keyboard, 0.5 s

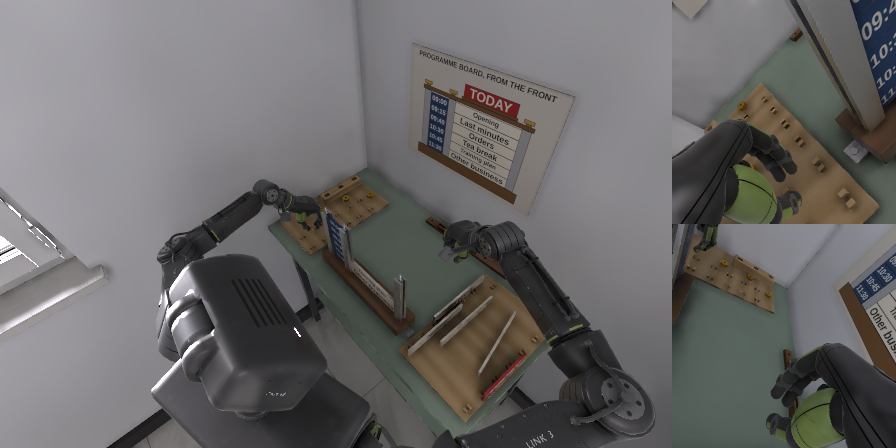R 212 751 553, -1 100 8, -23 -8 97, 13, tips 15 33 125, 24 61 125, 6 61 125, -10 40 66, -21 39 60. L -186 872 802, 0 100 0, -91 0 -42, 16, tips 15 -31 124, 23 -62 126, 6 -62 126, -10 -40 66, -21 -39 59. Base. Camera 939, -9 73 67, 99 12 0

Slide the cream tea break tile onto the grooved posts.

R> d39 f97 s17 q21 j1
